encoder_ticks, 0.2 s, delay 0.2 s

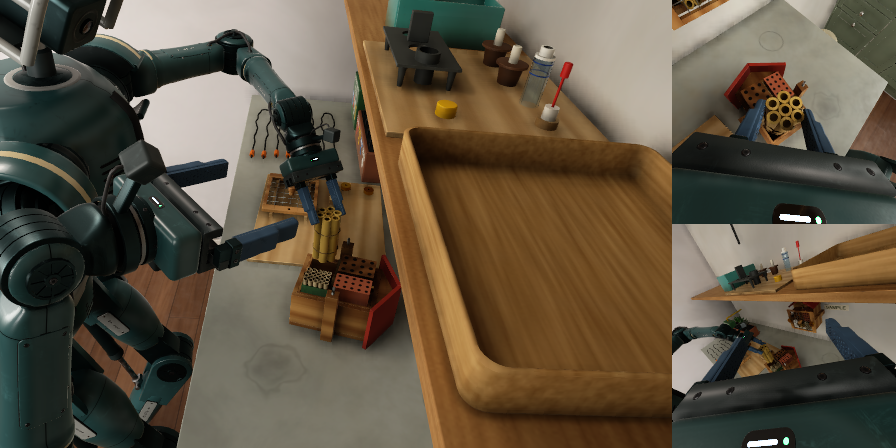R joints 22 55 49 128 -75 84 6, 341 -331 506, 78 62 -13, 61 -79 -7, 110. L joints 90 45 -94 113 -99 42 9, 483 32 224, 34 -63 -70, -89 -46 -2, 50. Torso joints 413. Base. Camera 352 -792 822, 14 79 -60, 99 -10 11
2299,2670,2610,3509,1199,3008,2113,110,3075,2558,984,3338,925,2526,2154,50,413,0,0,2048

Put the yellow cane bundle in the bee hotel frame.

2305,2682,2605,3503,1202,3004,2118,110,3069,2556,964,3334,909,2506,2158,40,408,0,0,2048
